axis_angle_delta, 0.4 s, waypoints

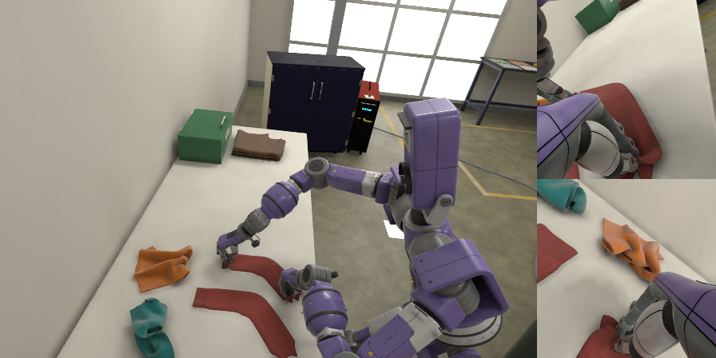R 648 -168 16, 0 0 -100, 100 4 0, 0, tips 15 37 125, 22 50 126, 4 50 125, -13 47 122. L 400 -47 16, 0 0 -100, -58 81 0, 0, tips 15 -39 125, 22 -49 125, 8 -50 125, -13 -47 121. Base. Camera 531 742 991, -1 -84 -54, -99 -5 9

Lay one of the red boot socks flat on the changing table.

right position: -0.1 0.3 1.0; rotation: -0.20 0.98 -0.07 0.3; thumb: 0.5 3.7 -1.9; index: -0.4 -2.2 -1.1; middle: 0.1 -1.1 -0.6; ring: 0.0 0.0 0.0
left position: 0.1 0.5 1.2; rotation: 0.80 0.60 -0.06 0.2; thumb: 0.5 -3.9 -2.1; index: -0.4 2.2 -1.1; middle: -0.3 0.9 -0.5; ring: 0.0 0.0 0.0
base: 0.0 0.0 0.0
